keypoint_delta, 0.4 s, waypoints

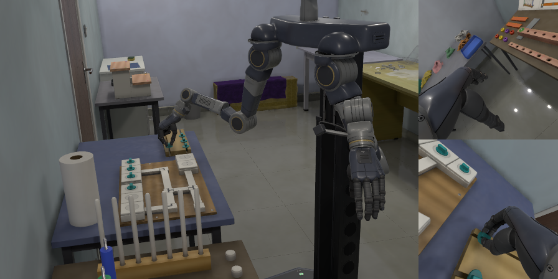R -226 711 2049, 0 100 0, -99 0 -12, 6, tips 15 36 124, 23 58 125, 6 57 125, -9 40 58, -21 40 52. L 340 556 1063, 0 100 0, 9 0 100, 96, tips 15 12 123, 21 -106 124, 4 -106 125, -13 -107 122, -28 -104 102. Base. Camera 772, -2 33 95, 100 6 0

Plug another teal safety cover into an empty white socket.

R488460434493500498506500500t502515494i499493497m500492496r499501499l500501499 L500500500501500500501500500 B500500500
